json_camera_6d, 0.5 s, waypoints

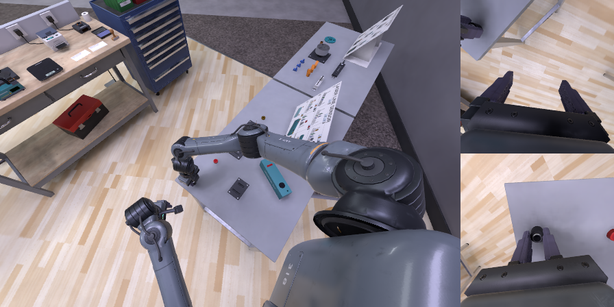R -193 142 910, 0 47 88, 49 -77 41, 25. L -256 266 709, 3 44 90, 5 90 -44, 94. Base. Camera 897, 0 -47 -88
{"right": {"position": [-0.193, 0.142, 0.910], "rotation": [-0.872, -0.434, 0.228, 0.490, -0.769, 0.411], "gripper": 0.025}, "left": {"position": [-0.256, 0.266, 0.709], "rotation": [0.998, -0.058, -0.007, 0.049, 0.895, -0.443], "gripper": 0.094}, "base": [0.000, 0.000, 0.000]}

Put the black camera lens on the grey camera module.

{"right": {"position": [-0.159, 0.062, 0.830], "rotation": [-0.947, -0.284, 0.152, 0.322, -0.838, 0.440], "gripper": 0.000}, "left": {"position": [-0.256, 0.266, 0.709], "rotation": [0.998, -0.058, -0.007, 0.049, 0.895, -0.443], "gripper": 0.094}, "base": [0.000, 0.000, 0.000]}
